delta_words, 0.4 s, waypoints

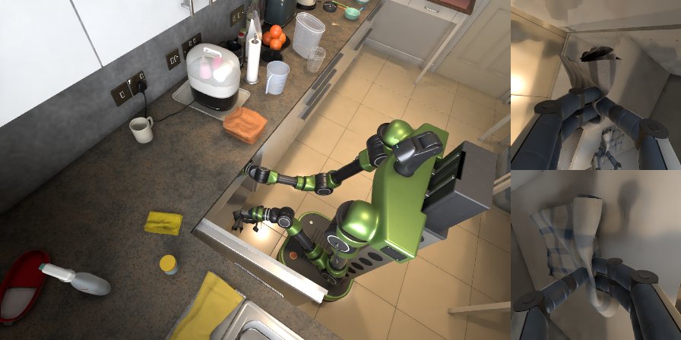R -25 1318 831, -53 78 33, 66 62 -42, 2, tips 0 -16 144, 12 2 145, -12 3 146. L 47 1209 485, -57 81 15, -78 -59 20, 0, tips 0 9 144, 12 -3 147, -12 -3 146. Base. Camera 1903, 7 84 54, 100 -9 0

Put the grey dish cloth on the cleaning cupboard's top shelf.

R right 17 down 15 near 11 tipnear 2 tipright 3 close 2t500527486i500480488m500479488 L right 0 tipaway 0t500475485i500523487m500521488 B500500500
